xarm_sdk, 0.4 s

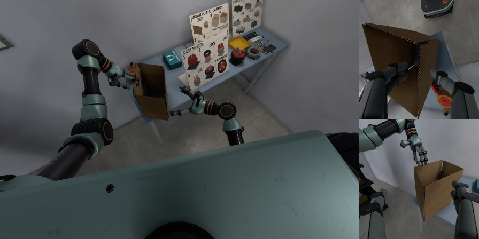R 448 -62 316, 56 79 -26, 81 -58 0, 126, tips 0 -75 145, 12 74 146, -12 74 147. L 615 152 282, 1 -43 -90, 12 90 -43, 45, tips 0 32 145, 12 -30 146, -12 -30 146. Base. Camera 113 -12 814, 42 -8 -90, -19 -98 0
right.set_servo_cartesian([447.5, -61.7, 315.7, 180.0, -74.9, 54.6])
right.set_gripper_position(850)
right.move_thumb(0.0, -75.3, 145.1)
right.move_index(11.5, 74.2, 146.4)
right.move_middle(-11.5, 74.1, 146.6)
left.set_servo_cartesian([615.0, 151.5, 282.2, -154.5, 3.4, 174.1])
left.set_gripper_position(302)
left.move_thumb(0.0, 31.6, 145.3)
left.move_index(11.5, -30.2, 146.5)
left.move_middle(-11.5, -30.3, 146.3)
base.move(0.0, 0.0, 0.0)

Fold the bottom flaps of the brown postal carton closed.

right.set_servo_cartesian([448.4, -61.4, 315.4, 179.9, -74.9, 54.6])
right.move_thumb(0.0, -75.9, 145.2)
right.move_index(11.5, 73.8, 146.2)
right.move_middle(-11.5, 73.7, 146.7)
left.set_servo_cartesian([625.1, 131.8, 310.0, -143.8, 8.4, 173.0])
left.set_gripper_position(300)
left.move_thumb(0.0, 31.2, 145.3)
left.move_index(11.5, -29.9, 146.3)
left.move_middle(-11.5, -30.2, 146.3)
